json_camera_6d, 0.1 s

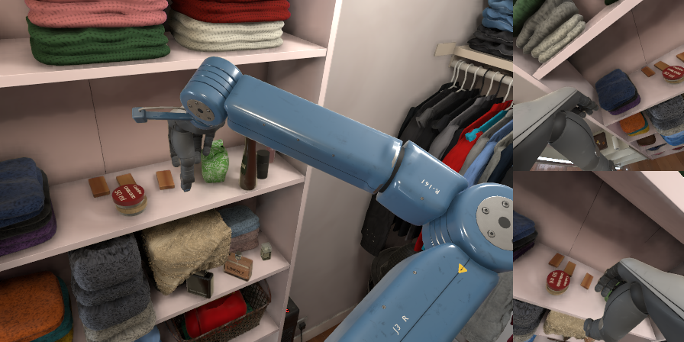R -162 -1 793, -15 80 58, -31 -59 74, 65, tips 22 24 177, 30 110 178, 6 109 178, -18 110 173, -39 113 155. L -456 85 496, -7 84 53, 66 44 -61, 136, tips 21 16 175, 30 -148 177, 6 -149 178, -18 -150 173, -40 -147 146. Camera 2057, 7 -84 -53
{"right": {"position": [-0.162, -0.001, 0.793], "rotation": [-0.940, 0.071, -0.335, -0.310, -0.594, 0.743], "gripper": 0.065, "thumb": [0.022, 0.024, 0.177], "index": [0.030, 0.110, 0.178], "middle": [0.006, 0.109, 0.178], "ring": [-0.018, 0.110, 0.173], "little": [-0.039, 0.113, 0.155]}, "left": {"position": [-0.456, 0.085, 0.496], "rotation": [0.746, -0.309, 0.590, 0.662, 0.439, -0.607], "gripper": 0.136, "thumb": [0.021, 0.016, 0.175], "index": [0.030, -0.148, 0.177], "middle": [0.006, -0.149, 0.178], "ring": [-0.018, -0.150, 0.173], "little": [-0.040, -0.147, 0.146]}}

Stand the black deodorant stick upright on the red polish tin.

{"right": {"position": [-0.106, -0.002, 0.790], "rotation": [-0.949, 0.066, -0.308, -0.284, -0.601, 0.747], "gripper": 0.061, "thumb": [0.022, 0.026, 0.176], "index": [0.030, 0.106, 0.178], "middle": [0.006, 0.107, 0.178], "ring": [-0.018, 0.108, 0.173], "little": [-0.039, 0.111, 0.155]}, "left": {"position": [-0.458, 0.084, 0.496], "rotation": [0.746, -0.309, 0.589, 0.662, 0.441, -0.607], "gripper": 0.136, "thumb": [0.021, 0.016, 0.175], "index": [0.030, -0.148, 0.177], "middle": [0.006, -0.149, 0.178], "ring": [-0.018, -0.150, 0.173], "little": [-0.040, -0.147, 0.146]}}
